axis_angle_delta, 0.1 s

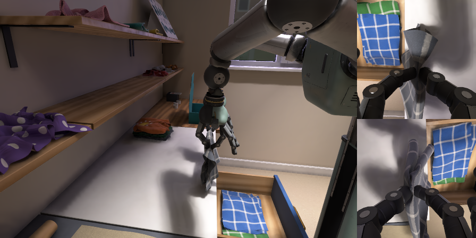R 478 0 957, 0 15 -99, -100 -1 -1, 0, tips 0 -15 146, 23 78 145, 0 2 148, -23 77 145. L 476 170 957, 0 -5 -100, 100 1 0, 0, tips 0 11 144, 23 -78 145, 0 -6 145, -23 -89 140. Base. Camera 467 831 1268, 17 -93 -32, -98 -19 2

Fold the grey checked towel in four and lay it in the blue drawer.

right position: 0.0 0.0 0.0; rotation: -0.35 -0.04 -0.94 0.1; gripper: 0.0; thumb: 0.0 1.8 -0.8; index: 0.0 0.0 0.0; middle: 0.0 -2.6 -1.6; ring: 0.0 0.0 0.0
left position: 0.0 0.0 0.0; rotation: 0.16 0.75 -0.64 0.1; thumb: 0.0 -3.1 -1.9; index: 0.0 0.0 0.0; middle: 0.0 4.2 -3.4; ring: 0.0 -0.1 0.0
base: 0.0 0.0 0.0
